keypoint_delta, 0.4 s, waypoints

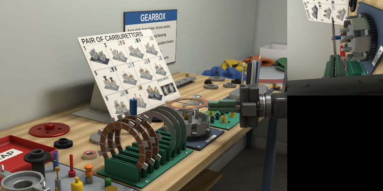R 194 295 1011, -98 7 19, 7 100 -1, 2. Base. Camera 394, 0 26 97, 100 -1 0

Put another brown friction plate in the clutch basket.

R500535500500504500500496500
